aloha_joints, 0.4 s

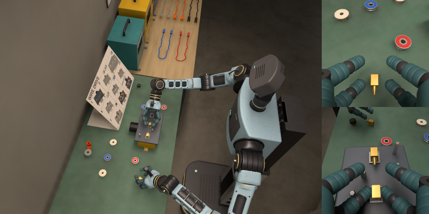R joints 32 23 -29 86 80 -78 28, 514 -41 123, 3 79 -61, 100 -4 0, 26, tips 19 -21 131, 19 21 131, -19 13 132, -19 -11 131. L joints -2 54 -19 116 43 -42 97, 505 240 67, 65 -33 -68, -45 -89 0, 27, tips 19 22 131, 19 -21 131, -19 -22 131, -19 22 131. Torso joints 773. Base. Camera 408 704 1349, 4 -58 -82, -99 -16 6
[-0.042, 0.950, -0.334, 2.023, 0.759, -0.730, 1.700, 0.24, 0.019, 0.022, 0.131, 0.019, -0.021, 0.131, -0.019, -0.022, 0.131, -0.019, 0.022, 0.131, 0.557, 0.402, -0.504, 1.501, 1.397, -1.362, 0.495, 0.23, 0.019, -0.021, 0.131, 0.019, 0.021, 0.131, -0.019, 0.013, 0.132, -0.019, -0.011, 0.131, 0.773, 0.000, 0.000, 0.000]

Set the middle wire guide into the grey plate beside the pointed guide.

[-0.042, 0.950, -0.334, 2.022, 0.759, -0.730, 1.700, 0.24, 0.019, 0.022, 0.131, 0.019, -0.021, 0.131, -0.019, -0.022, 0.131, -0.019, 0.022, 0.131, 0.554, 0.401, -0.505, 1.497, 1.396, -1.359, 0.491, 0.23, 0.019, -0.021, 0.131, 0.019, 0.021, 0.131, -0.019, 0.002, 0.127, -0.019, 0.000, 0.126, 0.773, 0.000, 0.000, 0.000]
